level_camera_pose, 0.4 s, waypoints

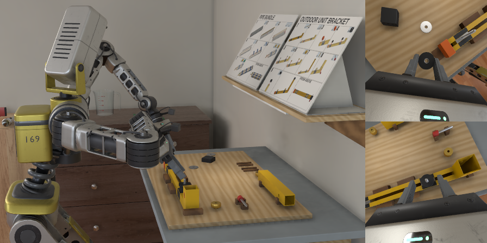R -10 526 1653, 60 80 3, 4 0 -100, 56. L -59 560 2046, 41 86 -31, -60 0 -80, 37. Base. Camera 1431, 0 21 98, 100 1 0
R498631663560580503504500400056 L485640762541586469440500420037 B500500500

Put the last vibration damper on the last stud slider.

R497631663 L486632738546586477456500410027
